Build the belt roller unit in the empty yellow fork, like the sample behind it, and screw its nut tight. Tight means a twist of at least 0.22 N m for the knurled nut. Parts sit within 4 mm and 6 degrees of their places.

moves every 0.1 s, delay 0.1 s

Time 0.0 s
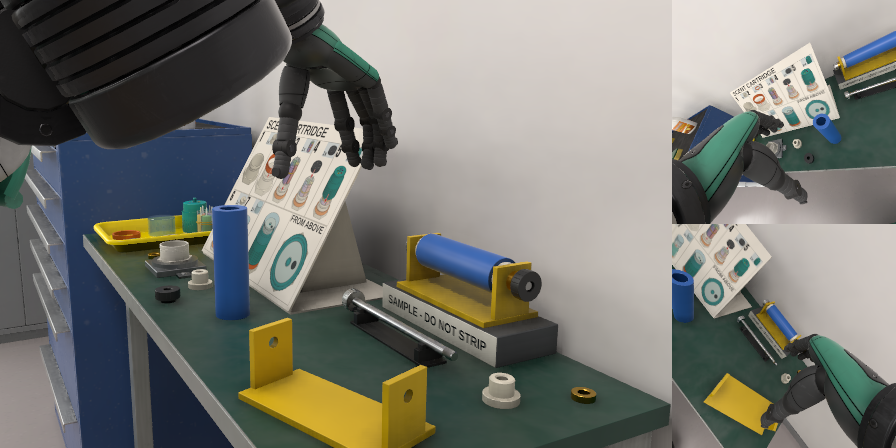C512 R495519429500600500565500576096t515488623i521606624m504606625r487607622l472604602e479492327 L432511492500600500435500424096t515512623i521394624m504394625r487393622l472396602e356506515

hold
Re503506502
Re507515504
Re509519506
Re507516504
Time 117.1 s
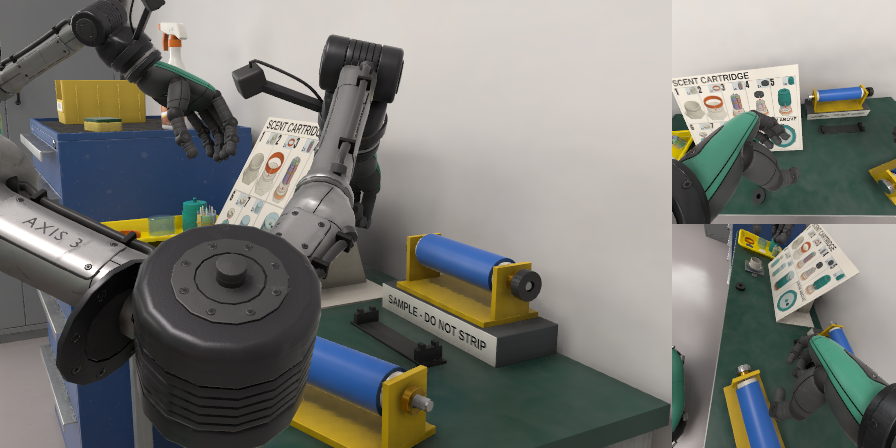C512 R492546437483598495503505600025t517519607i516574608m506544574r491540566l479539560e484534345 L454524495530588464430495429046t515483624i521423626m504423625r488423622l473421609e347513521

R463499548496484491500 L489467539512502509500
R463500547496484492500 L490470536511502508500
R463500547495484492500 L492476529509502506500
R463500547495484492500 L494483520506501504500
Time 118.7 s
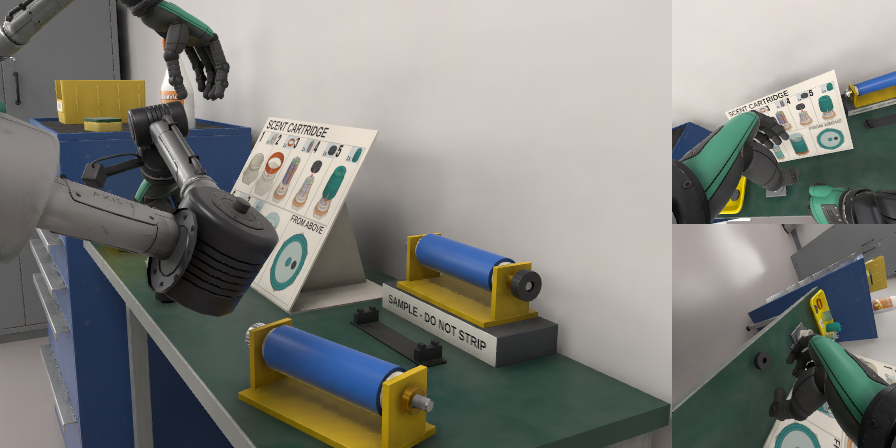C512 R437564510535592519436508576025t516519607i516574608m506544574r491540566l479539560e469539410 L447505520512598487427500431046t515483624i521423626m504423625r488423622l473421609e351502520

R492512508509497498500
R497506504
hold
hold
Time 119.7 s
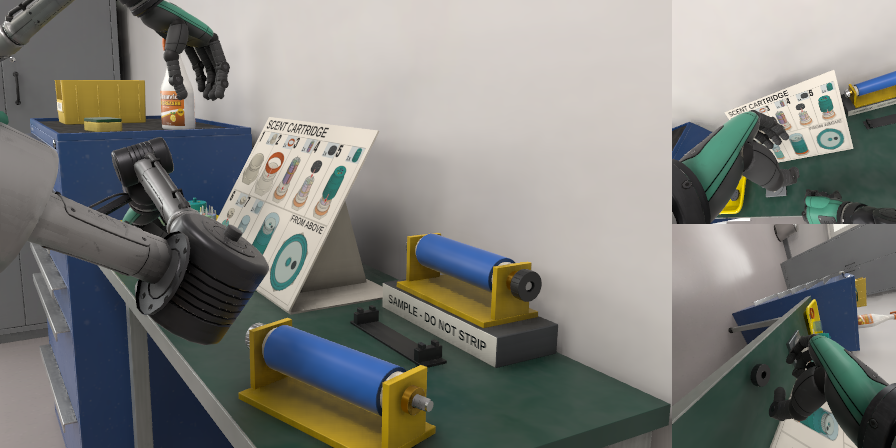C512 R433570515537587534432500574026t517519608i516576610m506544576r491540566l479539560e467545408 L447505520512598487427500431046t515483624i521423626m504423625r488423622l473421609e351502520

Rt497474510i505523508m500559541
Rt500481503i506511502m501546522
Rt499491500i504503500m502531504
Rt499496500i502502500m501512500
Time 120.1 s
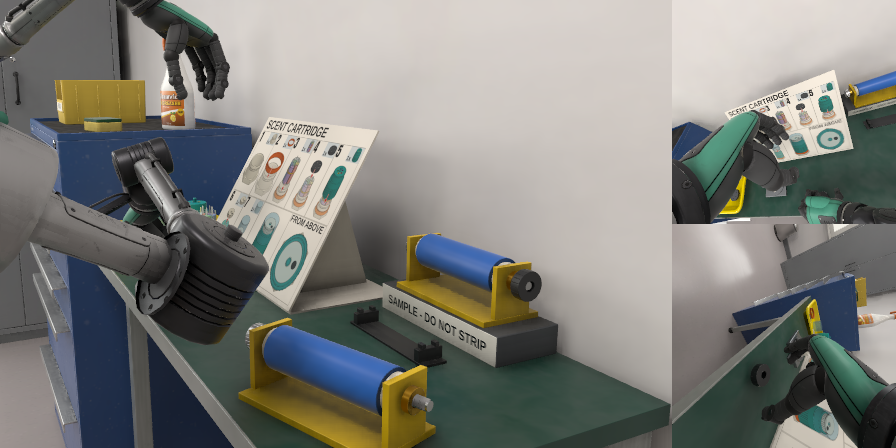C512 R433570515537587534432500574092t516492624i521604625m505594626r491540566l479539560e467545408 L447505520512598487427500431046t515483624i521423626m504423625r488423622l473421609e351502520

hold
Rt499499500
hold
R500500500t500504501i500495500m500496499
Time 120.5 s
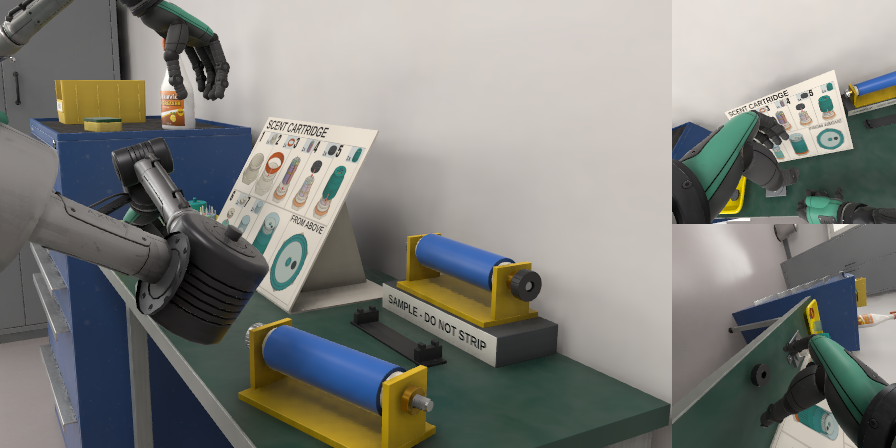C512 R433570515537587534432500574096t515488623i523604625m506606626r491540566l479539560e467545408 L447505520512598487427500431046t515483624i521423626m504423625r488423622l473421609e351502520

R500501500t500510501i501490500m500490499
R499503499t500513501i501490500m500489500
R499506499t500512501i500494499m500487501
R499508499i500493499m500487500
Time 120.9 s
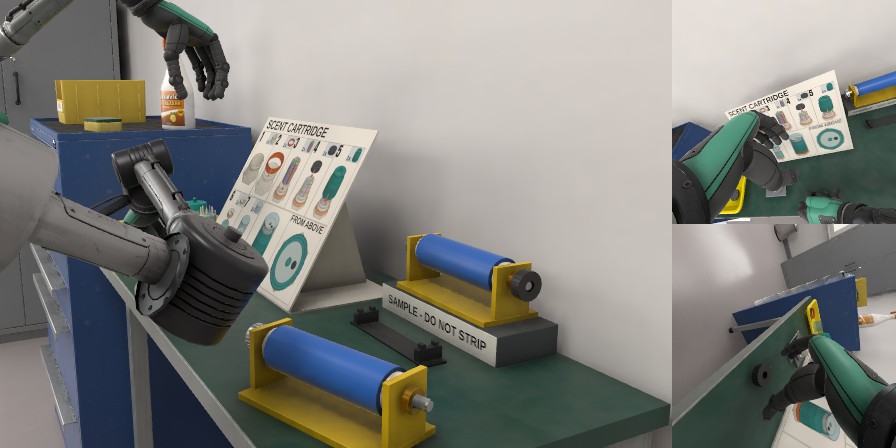C512 R433571515537587534432500574085t515495624i524594626m506597625r491540566l479539560e467545408 L447505520512598487427500431046t515483624i521423626m504423625r488423622l473421609e351502520

R499509499501500500500i500489500m500488500
R498509499t500501498i500488500m500490500
R498509499t500506499i500495500m500495500
R498508499t500509500i500496500m500497500
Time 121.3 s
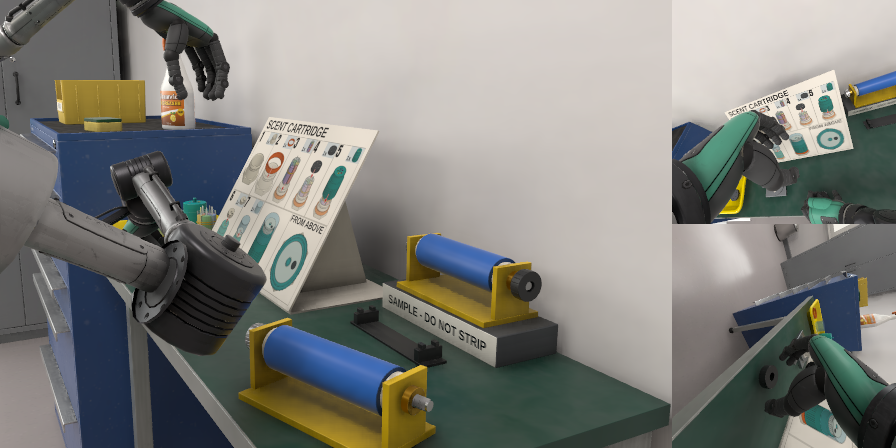C512 R432574515537586534432500574064t515504625i524583625m506583625r491540566l479539560e467547407 L447505520512598487427500431046t515483624i521423626m504423625r488423622l473421609e351502520

R499507499t499500500i500499500
R500507499t500507500i500493500m500494499r500500499l500500499
R500506500t500502500i500499500m500499500r499500500l500499500
R500506500l501500500
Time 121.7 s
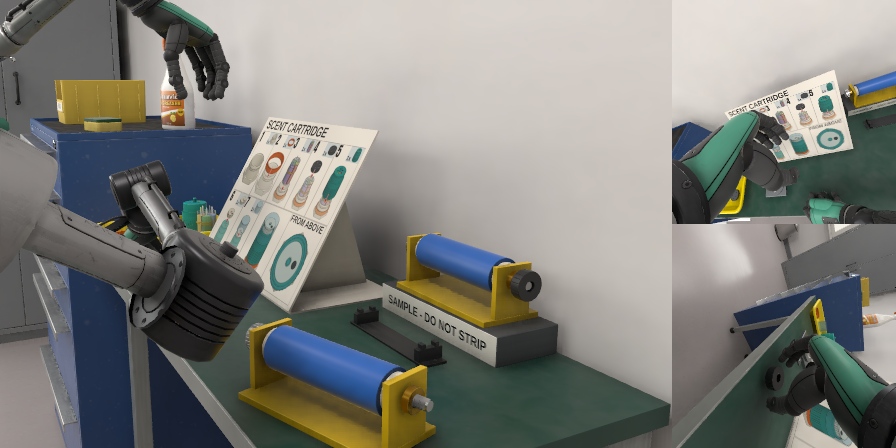C512 R432578515537586534432500573055t515509625i524579626m506579625r491541566l479539560e466548406 L447505520512598487427500431046t515483624i521423626m504423625r488423622l473421609e351502520

R499505500t500502500r500500501l500500501
R500504500
R500503500
hold
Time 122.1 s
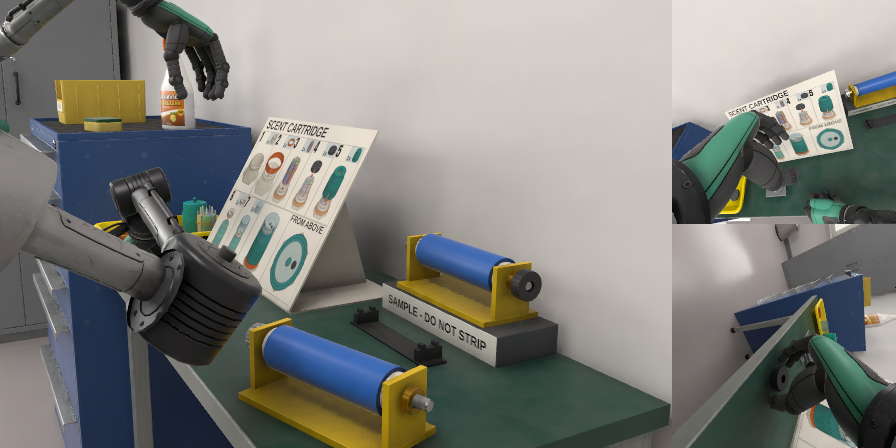C512 R432580515537586534432500573050t515514625i524579625m506579625r490540566l479539560e466549406 L447505520512598487427500431046t515483624i521423626m504423625r488423622l473421609e351502520

hold
Rt500502500i501499500m500498500
Rt500505500i500495500m500495500
Rm500495500
Rt500505500m500495500
Rt500505500i501495500m500495500
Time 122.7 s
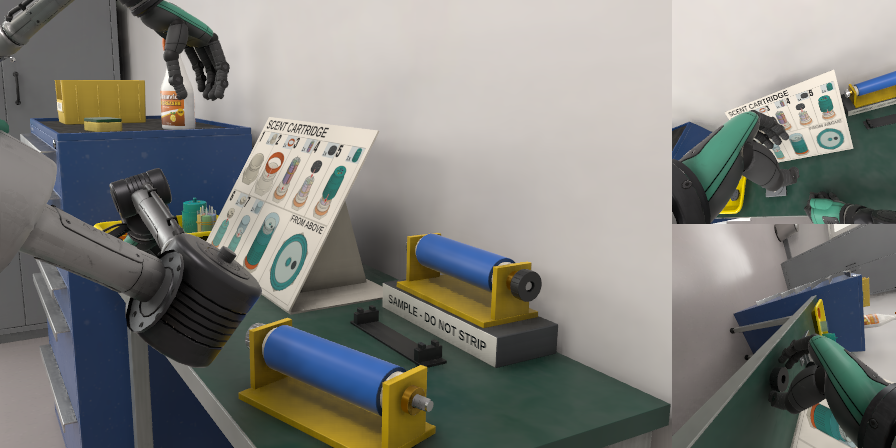C512 R432580515536586535432499573045t515517625i523578625m506576625r490540566l478539560e466549406 L447505520512598487427500431046t515483624i521423626m504423625r488423622l473421609e351502520

Rt500505500i501495500m500495500
Rt500505500m500495500
Rt500501500i500495500m500499500
Ri500495500
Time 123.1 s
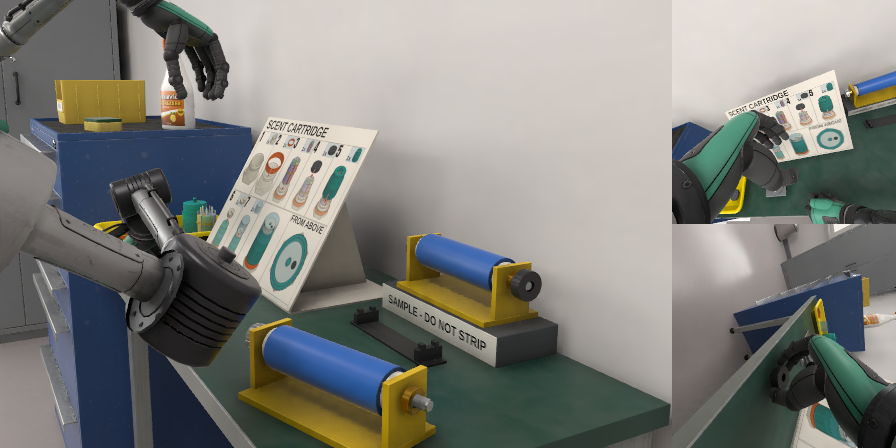C512 R432580515536586535432499573035t516522625i524573626m506570626r490540566l478539560e466549406 L447505520512598487427500431046t515483624i521423626m504423625r488423622l473421609e351502520

Ri500494500
Ri500494499
Ri500496499
Rt500513497i500495499m500495498r500500499l500500499
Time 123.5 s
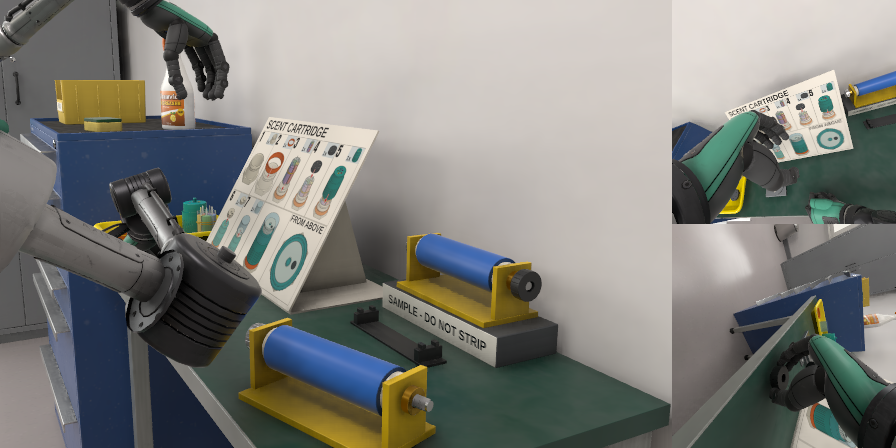C512 R431580515536586535432499573034t515521625i523570626m506571626r490540566l478539560e466549406 L447505520512598487427500431046t515483624i521423626m504423625r488423622l473421609e351502520

Rt502525493i499491497m500490496r500500497l501500497
Rt503534489i499486496m500485495
Rt503531490i499485496r500500497
Rm499485495r500500497l501500497
